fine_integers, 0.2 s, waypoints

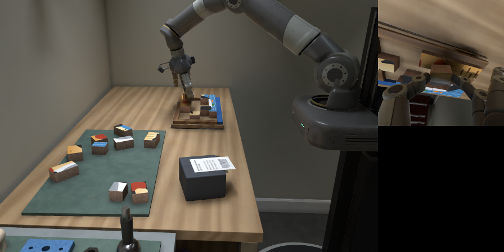R 539 -443 101, -23 -12 -97, 27 -96 5, 46, tips 0 -36 176, 30 119 162, 0 33 178, -30 120 162. Base. Camera 457 1046 527, 5 -93 -37, -100 -5 0
53937,-44339,10067,30061,4109,-3777,4588,0,-3614,17572,3034,11893,16215,0,3304,17816,-3034,11970,16150,0,0,0

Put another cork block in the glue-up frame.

51530,-46555,9853,30495,1487,-4036,3111,0,-3336,17516,3034,11857,16266,0,2873,17752,-3034,11987,16148,1,-1,0
